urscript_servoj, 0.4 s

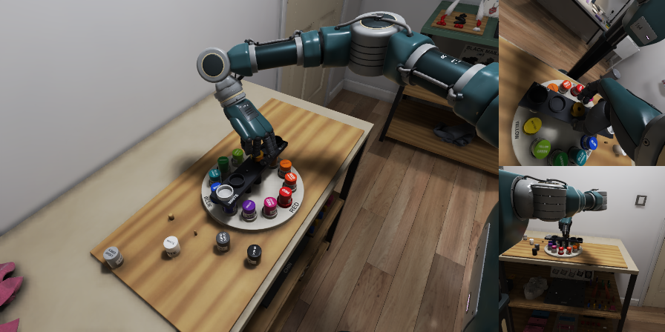R joints 91 30 -100 67 121 -108 -134, 528 -148 130, 0 2 -100, -99 12 1, 42, tips 15 18 124, 24 75 126, 6 75 125, -10 41 66, -22 39 60. Torso joints 692. Base. Camera 233 289 609, 42 -57 -71, -82 -58 -1
servoj([1.5803, 0.5272, -1.7371, 1.1716, 2.1044, -1.8850, -2.3444])
rq_move(144)
set_thumb([0.015, 0.018, 0.124])
set_index([0.024, 0.075, 0.126])
set_middle([0.006, 0.075, 0.125])
set_ring([-0.010, 0.041, 0.066])
set_little([-0.022, 0.039, 0.060])
set_torso([0.692])
set_base([0.000, 0.000, 0.0000])

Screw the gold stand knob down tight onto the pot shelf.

servoj([1.6626, 0.4358, -1.8920, 1.2527, 1.9340, -1.9453, -2.8278])
rq_move(142)
set_middle([0.006, 0.076, 0.125])
set_ring([-0.010, 0.041, 0.065])
set_little([-0.021, 0.039, 0.059])
set_torso([0.694])
set_base([0.000, 0.000, 0.0001])
